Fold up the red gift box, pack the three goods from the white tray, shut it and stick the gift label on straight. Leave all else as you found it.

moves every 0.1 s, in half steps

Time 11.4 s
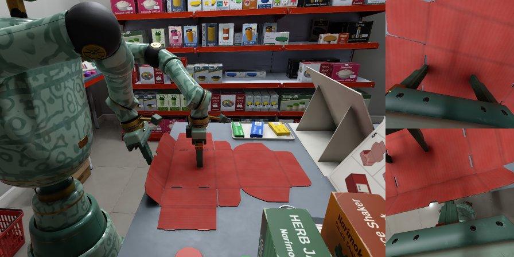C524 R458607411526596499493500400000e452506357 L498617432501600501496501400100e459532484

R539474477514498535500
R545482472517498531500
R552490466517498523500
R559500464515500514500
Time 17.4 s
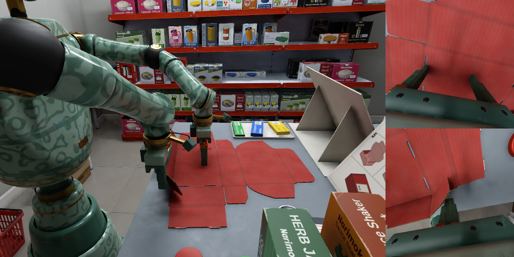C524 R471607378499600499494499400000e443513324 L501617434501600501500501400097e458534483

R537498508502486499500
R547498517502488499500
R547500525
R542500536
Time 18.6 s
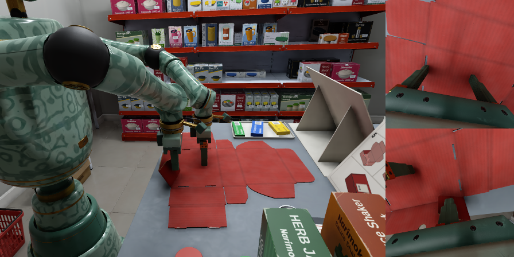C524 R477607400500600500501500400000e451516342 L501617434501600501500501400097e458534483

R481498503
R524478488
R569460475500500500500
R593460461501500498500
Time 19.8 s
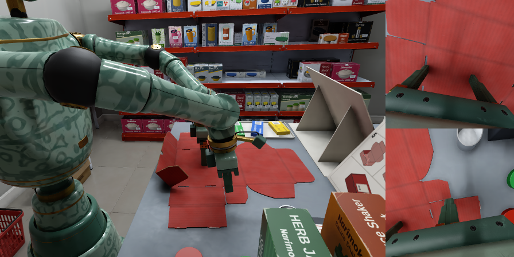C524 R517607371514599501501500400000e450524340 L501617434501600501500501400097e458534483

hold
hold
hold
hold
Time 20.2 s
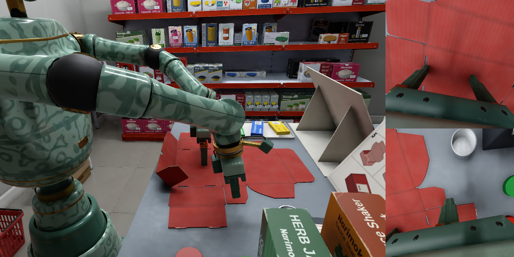C524 R519608369516599500501500400000e450525340 L501617434501600501500501400097e458534483

hold
R504504501
hold
R504502501
hold
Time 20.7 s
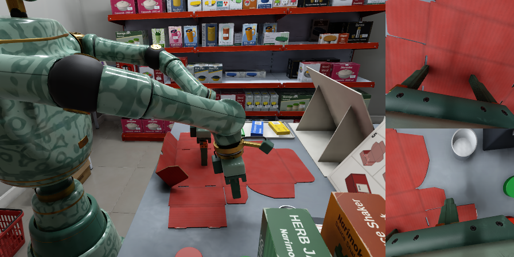C524 R519608369516599500501500400000e450525340 L501617434501600501500501400097e458534483

hold
hold
R506528493 L498516499
R509550488
R506546491 L498514499
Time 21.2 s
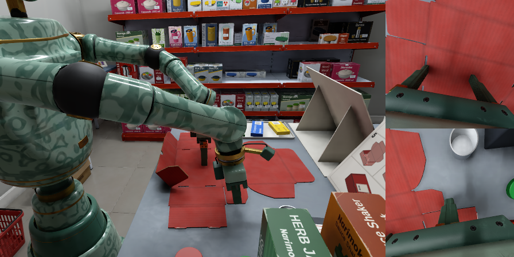C524 R520614368515599500501500400000e450530342 L501617434501600501500501400097e458534484

R503528497
R502520501
R501518504
R502512517
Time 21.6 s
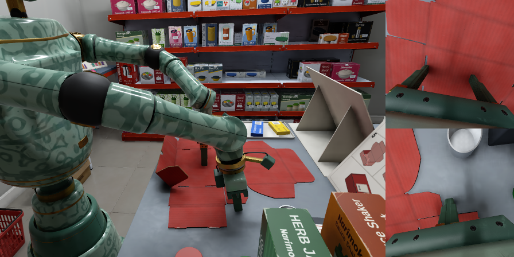C524 R520617367516599500501500400000e450533344 L501617434501600501500501400097e458534483

R501510527
R501502529502500501500
R501490519502500499500
R502470517
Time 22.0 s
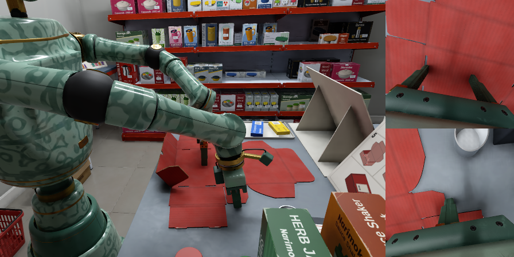C524 R520617370516599499501499400000e451532345 L501617434501600501500501400097e459534484

R500454523503500497500
R499446537503500497500
R499444551503500497500
R498454570503498497500
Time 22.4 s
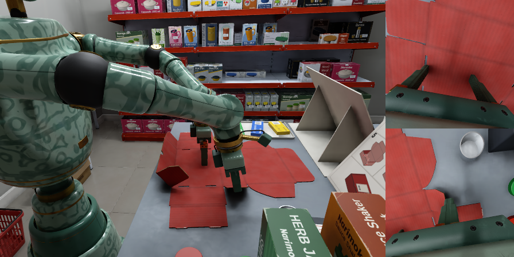C524 R521605375519598499500499400000e451524344 L501617434501600501500501400097e458534484

R499470582503498497500
R500492587505500495500
R501506581508500494500
R501530566509498496500
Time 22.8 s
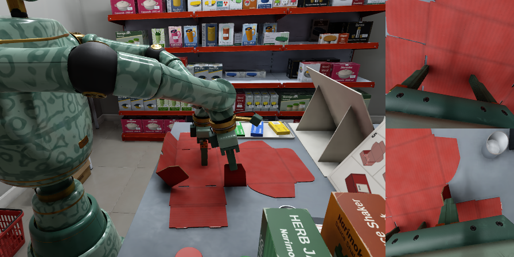C524 R520602392522597502501502400000e453522352 L501617434501600501500501400097e458534484

R501546550507498496500
R501554527507498496500
R501552511507498496500
R500544500
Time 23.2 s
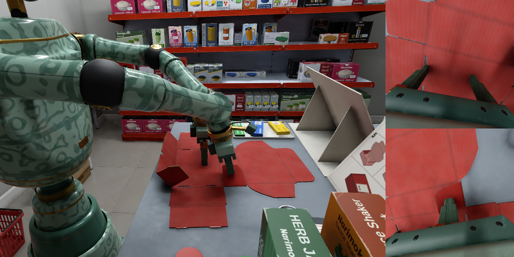C524 R520612399525597508502507400000e453530356 L501617434501600501500501400097e458534484

R499526498502498499500
R491490494501500504500
R478462488499500512500
R452462485494500521500
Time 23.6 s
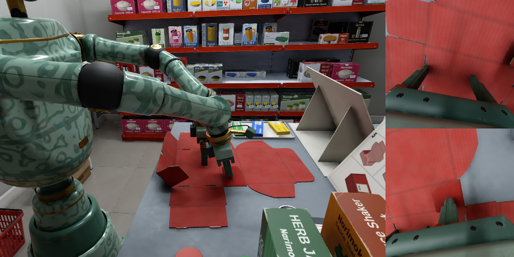C524 R518611398522597508502508400000e453529353 L501617434501600501500501400097e458534484

R428480483490502528500
R419490468490502528500
R426492445491502527500
R444494421493500517500
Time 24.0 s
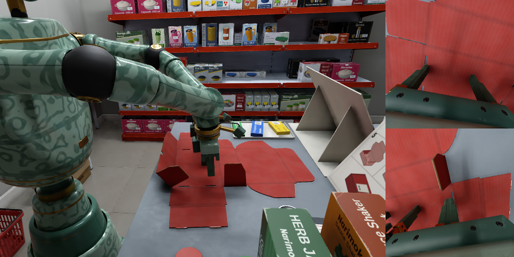C524 R504608393506600503501503400000e452522346 L501617434501600501500501400097e458534483

R464496408
R479500401499500504500
R483504400
R485506401
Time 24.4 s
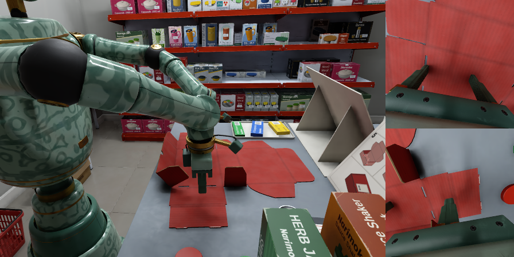C524 R497608371501600501501501400000e446519330 L501617434501600501500501400097e458534484

R489508402
R491510402
R494510407
R495508441
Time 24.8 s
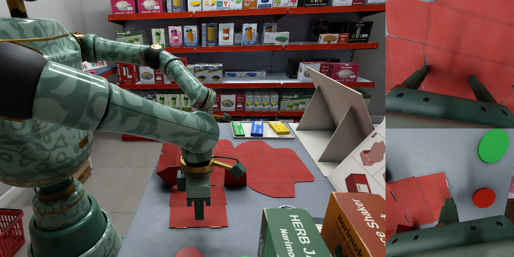C524 R495609350500600501501500400000e439519318 L501617434501600501500501400097e458534484

hold
R500500500
hold
R502500501
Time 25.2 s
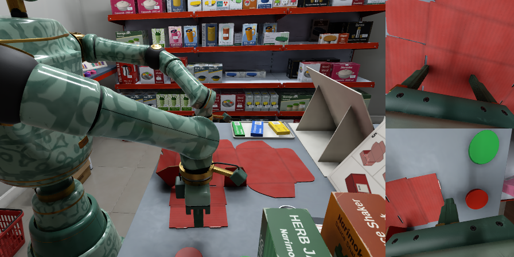C524 R494610348500600500501500400000e439519317 L501617434501600501500501400097e458534483

hold
R501510502e506500508
R501528502
R504536501
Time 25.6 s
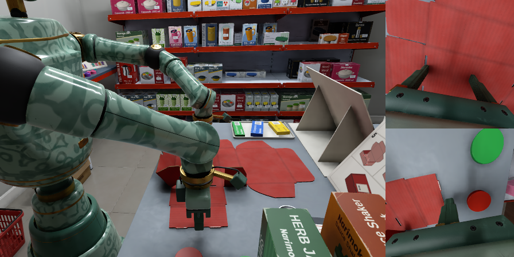C524 R495614348500600500501500400000e440520318 L501617434501600501500501400097e458534483

R502530501
R501522502
R501518504
R501514511
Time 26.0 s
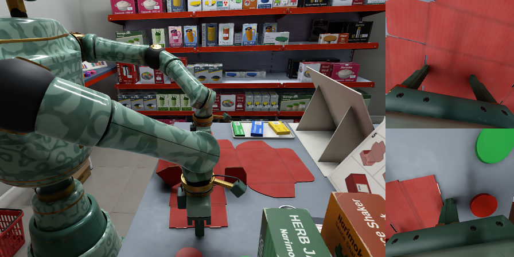C524 R495618348500600500501500400000e440524319 L501617434501600501500501400097e458534483

R501508519
R500504523
R499496518
R501486511
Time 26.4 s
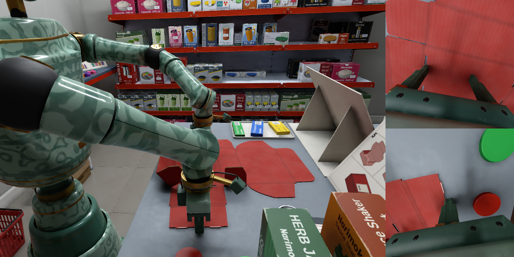C524 R495617350500600499500499400000e441523321 L501617434501600501500501400097e458534484

R501474513
R501464519
R502456525
R501454535
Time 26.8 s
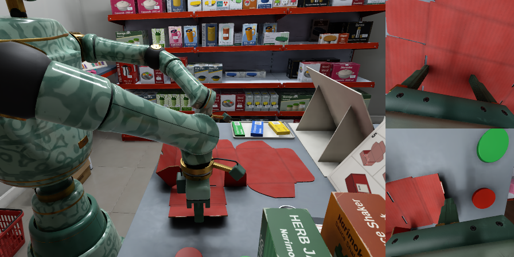C524 R495609353500600499501499400000e441519320 L501617434501600501500501400097e458534484

R500456546
R500468562
R500488577
R500508587
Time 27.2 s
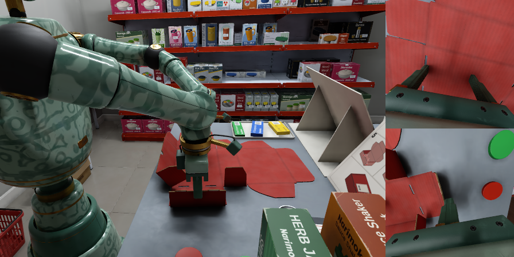C524 R494603365500600499501499400000e443514324 L501617434501600501500501400097e458534483

R503522583
R502508540
R502494469
R501464434
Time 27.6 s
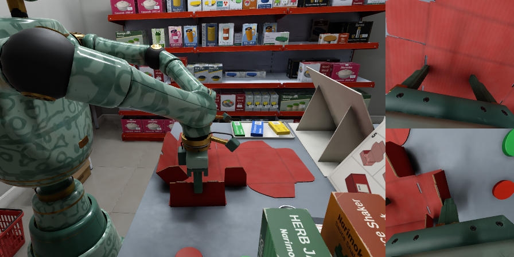C524 R495603368500600500501500400000e445516328 L501617434501600501500501400097e458534483

R500428446
R502420494 L499494504
R504440549 L500458515
R504468588 L512438534497500497500
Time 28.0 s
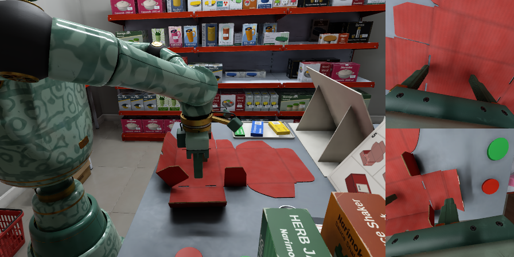C524 R495591367500600500501500400000e442508325 L502614435501600501500501400097e459532486

R506486603 L527450561498500493500
R508504603 L539478579498500491460
R511514600 L546496583501500490460
R513528592500500500540 L548504583501500490460
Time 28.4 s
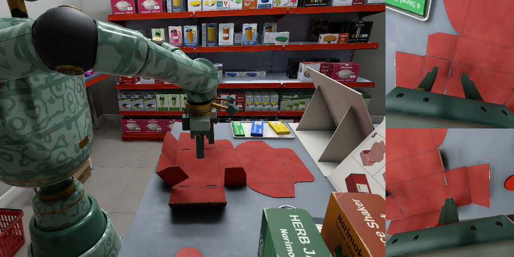C524 R497591392499600500501500400000e449509340 L510608452508600500500500400043e458528498

R511546584501500498540 L548504585501500490460e491502541
R508566564501500498540 L548504585499500489464
R504586538501500498540 L548504585499500487500
R502586517501500498540 L538504566
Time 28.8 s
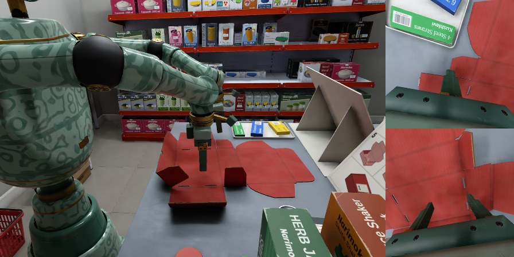C524 R498606404499600500500500400092e453519354 L520609470515599499500499400000e456530506

R500570506501498498520 L518500532501500496500
R499546502
R498528499 L498498499
R500520500
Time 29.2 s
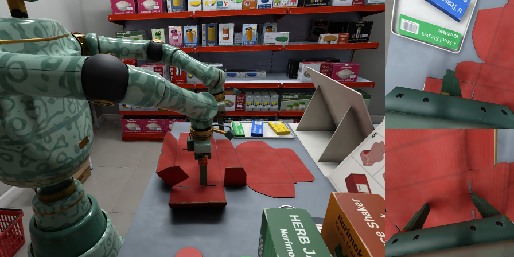C524 R498615404500600500501500400100e453527357 L521609472516599500499500400000e455530508

R500518500
R500516500
R500514500
R500516500
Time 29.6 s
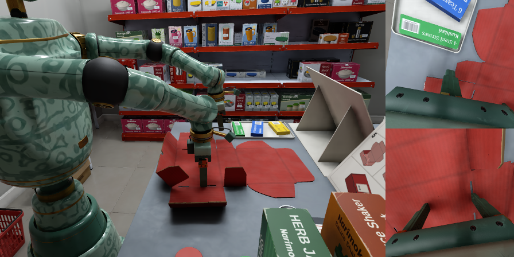C524 R498617405500600500501500400100e453529358 L521608472516599500499500400000e455530508

hold
hold
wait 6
L500522500500498500500
R500516500498500499500 L498540499
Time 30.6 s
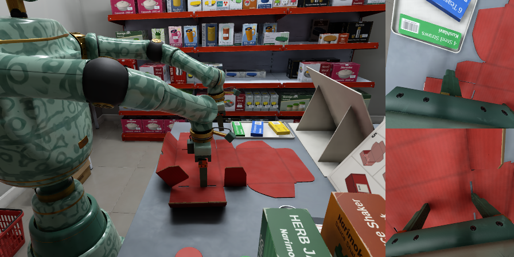C524 R498617405500600500501500400100e453529358 L521610472516599500500500400000e455531507

L496540499
L498528499
L502520501
L503516497
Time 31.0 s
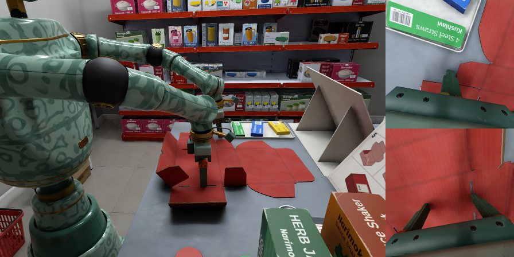C524 R498617405500600500501500400100e453529358 L520617472516599500500500400000e455535506

L502510484
L500504475
L500494475
L502482486498500499500
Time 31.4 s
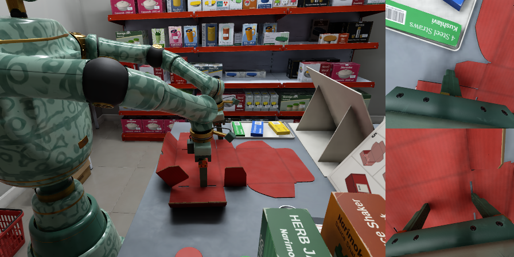C524 R499617405500600500501500400100e453529358 L520617470516599501500501400000e455535504

L502464484497500497500
L500454477e503466505
L501446465497502497500
L499444450497502495500
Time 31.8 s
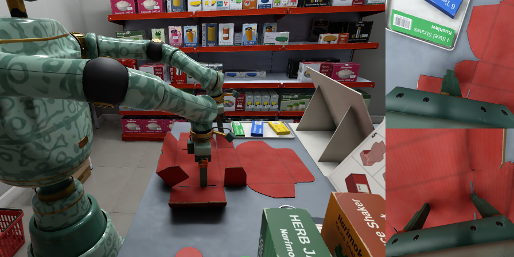C524 R499617405500600500501500400099e453529358 L520608467518598501500501400000e456529505

L499452434
L498468421499500498500
L500490415495500497500
L501508419493500494500
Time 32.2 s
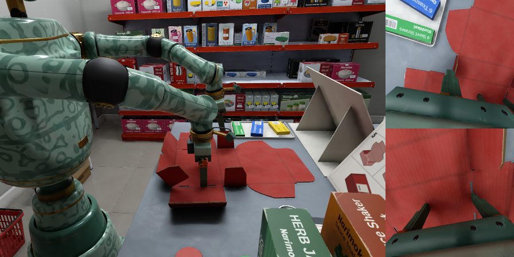C524 R499617405500600500501500400099e453529358 L520600451521598499500499400000e458525497

L501530434493502496500
L501544451493502496500
L501554471493502496500
L503552490493502496500
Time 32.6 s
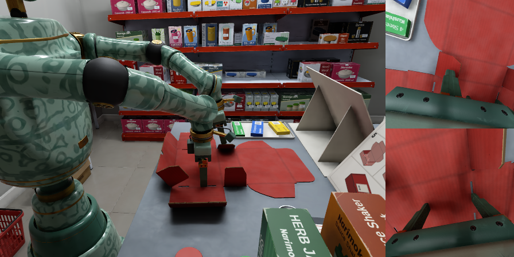C524 R499617405500600500501500400099e453529358 L520608440524597494499495400000e458532490

L502542501495502497500e498520501
L499528502497500497500
L492492506499500504500
L478458513499502510500
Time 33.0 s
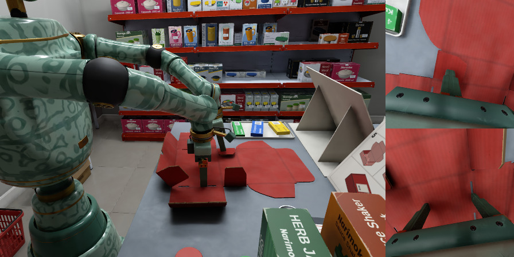C524 R499617405500600500501500400099e453529358 L520614440525596492498492400000e458534491

R499518498 L449442522500506508500
L420444528503512505500
R499520498 L413444541507522506500
L414444550508532508500e475444580
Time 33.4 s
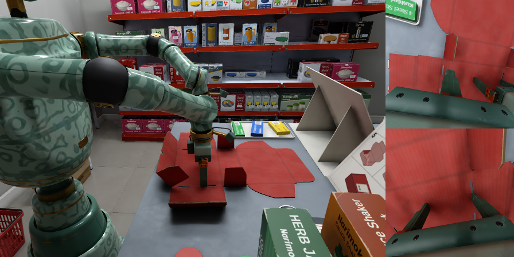C524 R499617405500600500501500400099e453529358 L505601446520598491490493401000e456523506

L412452551508538508500
L406462550508540508500
L396478541510540509500
L392492531510538509500
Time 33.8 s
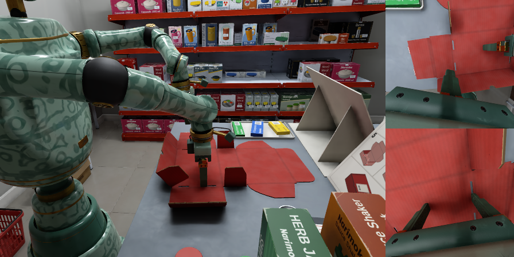C524 R499617405500600500501500400099e453529358 L484593456513599492463497407000e449516521

L390500525510538509500
L390508525510538509500
L408534521510538509500
L431562517510540509500
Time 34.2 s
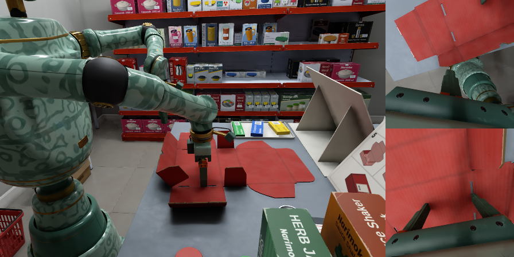C524 R499617405501600500501500400099e453529358 L462595460506600496439500421000e445516528

L475586508508540508500
L516590502506536508500
L541548501505522505500
L554500500
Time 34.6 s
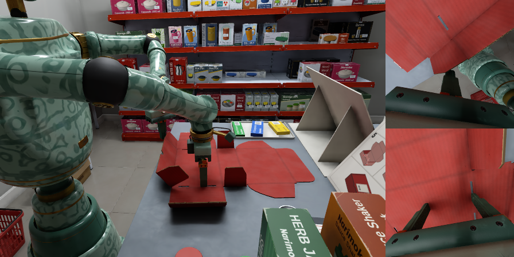C524 R499617405500600500501500400099e453529358 L462611461500600500422500438000e447526525

L560480499500506500500
L562484500500512500500
L562490494500522500500
L559496487500530500500
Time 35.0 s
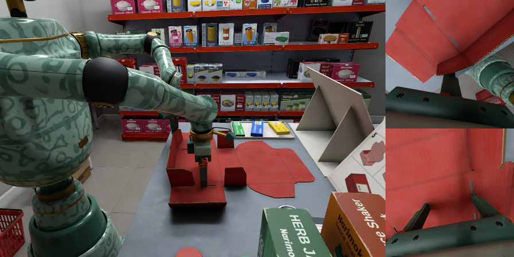C524 R499617405500600500501500400099e453529358 L474608461500600500416500446000e449525522

L553498471500532500500
L546498458501532498500
L530500448499534498500
L515500442498534499500
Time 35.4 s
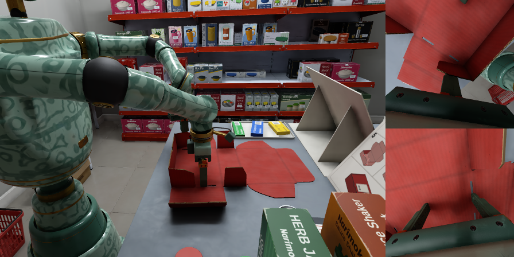C524 R499617405500600500501500400099e453529358 L484607454500600500405500468000e453527513

L499500440500534500500
L484500442501534498500
L469502453501532498500
L460502465498528499500e505496483
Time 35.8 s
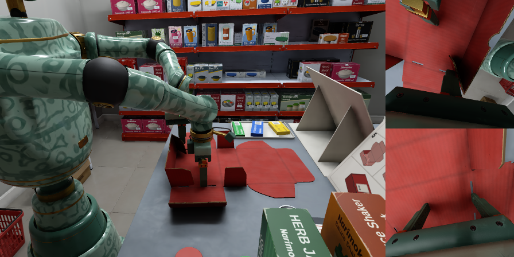C524 R499617405500600500501500400099e453529358 L481607442501600501400501492000e456528504

L462502480498516499500e502494494
L473500493500506500500
L485502500
hold
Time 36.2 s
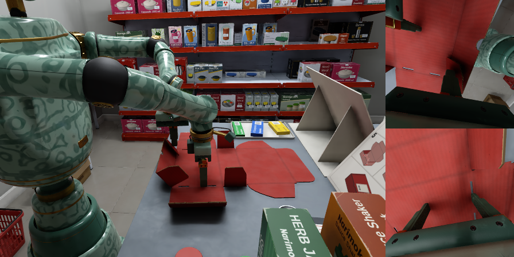C524 R499617405500600500501500400099e453529358 L475607439501600500400501500000e456527503

hold
hold
R498494514499500502500 L526464511
R496474532500500500505 L555430521499500502540
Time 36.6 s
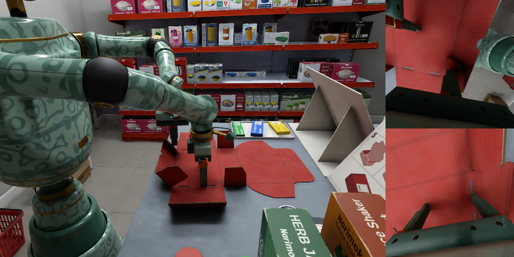C524 R498616405500600500501500400100e453529359 L477605440501600500400501500000e456526504

R495482550 L574424526500500500540
R491504556 L580440525500500500540
R494520538 L591464522500500500540
R500520515 L604484521500500500540
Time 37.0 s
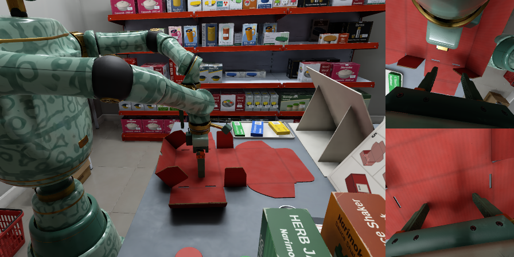C524 R497616415500600500501500400104e453529367 L494592446500600500400500500072e456520504

R502518501 L606500520500500500530
R501518498500500500500 L605506519
L589534517
L569562512499500498500
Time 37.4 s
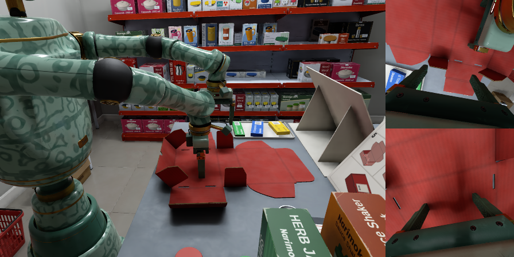C524 R497617416500600500501500400104e453531368 L515594450499600500400499500102e459526491

L540564506
L514548502
L488528499
L471514501
